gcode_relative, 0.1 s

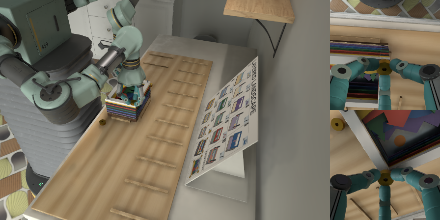R 482 -99 933, -1 -1 -100, 85 52 -1, 19, tips 0 -16 146, 16 9 146, -15 9 146. L 379 59 933, 0 0 -100, -55 83 0, 18, tips 0 17 146, 16 -9 146, -14 -8 147. Base. Camera 770 -735 1499, -19 73 -66, 96 28 3

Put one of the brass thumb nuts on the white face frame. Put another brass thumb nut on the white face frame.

T1 G91 G1 X0.0 Y0.0 Z0.0 A0.0 B0.0 C0.0 S3.8
T2 G91 G1 X0.0 Y0.0 Z0.0 A0.0 B0.0 C0.0 S3.3
T2 M100 (thumb) 0.0 3.6 1.9
T2 M100 (index) 3.6 -1.6 2.2
T2 M100 (middle) -5.0 -2.1 3.0
